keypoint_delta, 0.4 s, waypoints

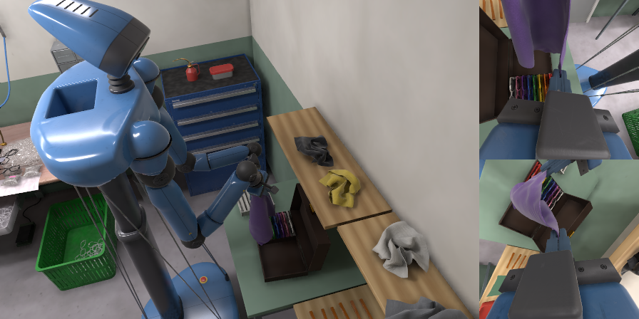R 5 1062 1008, 28 89 37, 41 -46 79, 5. L -54 1213 1116, -9 63 -77, -99 2 12, 2. Base. Camera 1463, -6 66 75, 100 9 0

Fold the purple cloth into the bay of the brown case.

R485504488493501498496507486 L468464508528526522520526527 B500500500
